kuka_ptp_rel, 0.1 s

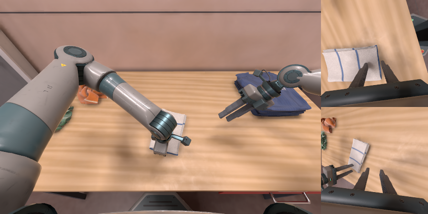R joints 97 74 -107 121 110 -60 39, 474 -297 959, 0 50 -87, -1 -87 -50, 39. L joints 88 8 -114 130 63 -76 23, 385 -20 840, 15 -4 -99, -96 24 -16, 50. Torso joints 720. Base. Head 0 50. Camera 132 -3 1440, 64 0 -77, 0 -100 0

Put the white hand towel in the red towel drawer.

L: PTP_REL {A1 -0.39, A2 -0.12, A3 -0.26, A4 -0.32, A5 -0.43, A6 0.08, A7 -0.02}
